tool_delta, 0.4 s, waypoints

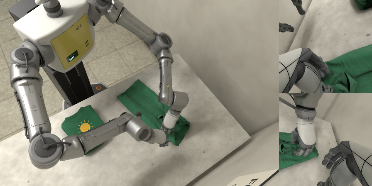R 111 1001 259, -8 100 0, 100 8 -1, 42, tips 14 22 134, 25 80 135, 7 80 135, -11 80 132. L 193 1113 386, 9 97 22, 37 -24 90, 28, tips 15 -29 134, 25 -73 136, 7 -73 135, -12 -74 131. Base. Camera 1165, 3 89 46, 100 -3 0

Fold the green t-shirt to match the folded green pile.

R500500500500500500501t500500500i500500500m500500500r500500500 L496513462504501497505t500503500i500498500m500498500r500498500 B500500500
